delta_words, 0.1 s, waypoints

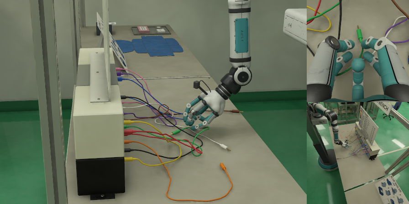R 144 675 1582, -69 72 -13, 46 56 69, 28, tips 0 -24 147, 23 -8 147, 12 16 147, 13 -17 93, -19 -6 147. Base. Camera 716, 0 35 94, 100 0 0

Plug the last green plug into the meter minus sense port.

R left 4 up 14 away 3 tipnear 1 ccw 2 tipleft 4 close 1i500500500m500500500r500500500l500500500 B500500500
